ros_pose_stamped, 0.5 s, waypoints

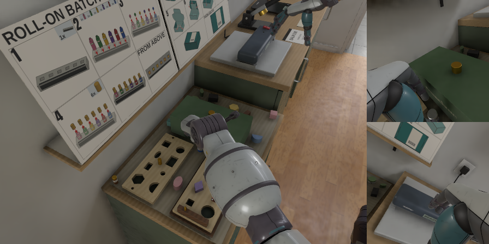R 632 -346 283, 3 0 -100, 100 -2 3, 119, tips 21 -14 152, 30 130 154, 6 130 155. L 703 178 73, -4 -29 -96, -98 20 -2, 27, tips 22 -25 153, 22 -91 155, 9 -54 93. Camera 357 695 783, 45 -55 -70, -79 -62 -2
right_pose: {position: {x: 0.6322, y: -0.3459, z: 0.2830}, orientation: {x: 0.713, y: 0.701, z: 0.013, w: 0.012}}
right_gripper: {position: 0.1190}
right_thumb: {thumb_x: 0.0213, thumb_y: -0.0136, thumb_z: 0.1519}
right_index: {index_x: 0.0299, index_y: 0.1296, index_z: 0.1536}
right_middle: {middle_x: 0.0058, middle_y: 0.1303, middle_z: 0.1545}
left_pose: {position: {x: 0.7031, y: 0.1779, z: 0.0732}, orientation: {x: 0.624, y: -0.767, z: 0.101, w: 0.110}}
left_gripper: {position: 0.0274}
left_thumb: {thumb_x: 0.0218, thumb_y: -0.0248, thumb_z: 0.1534}
left_index: {index_x: 0.0218, index_y: -0.0907, index_z: 0.1545}
left_middle: {middle_x: 0.0087, middle_y: -0.0544, middle_z: 0.0926}

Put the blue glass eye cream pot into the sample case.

right_pose: {position: {x: 0.6309, y: -0.3454, z: 0.2835}, orientation: {x: 0.713, y: 0.701, z: 0.010, w: 0.009}}
right_thumb: {thumb_x: 0.0212, thumb_y: -0.0135, thumb_z: 0.1519}
right_index: {index_x: 0.0300, index_y: 0.1295, index_z: 0.1536}
right_middle: {middle_x: 0.0057, middle_y: 0.1302, middle_z: 0.1545}
left_pose: {position: {x: 0.7054, y: 0.1754, z: 0.0628}, orientation: {x: 0.622, y: -0.768, z: 0.107, w: 0.110}}
left_gripper: {position: 0.0276}
left_thumb: {thumb_x: 0.0213, thumb_y: -0.0254, thumb_z: 0.1534}
left_index: {index_x: 0.0217, index_y: -0.0908, index_z: 0.1545}
left_middle: {middle_x: 0.0086, middle_y: -0.0548, middle_z: 0.0925}
